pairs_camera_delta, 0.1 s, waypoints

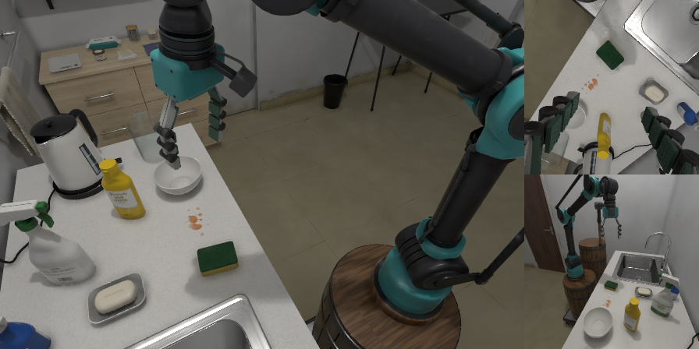R -109 -48 483, -12 66 74, -61 54 -58, 81. Camera 697, -1 -72 -70

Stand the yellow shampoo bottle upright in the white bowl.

position x=-50 y=-6 z=+36 rotation rx=+2.9 ry=-7.5 rz=-3.9 grip=-12
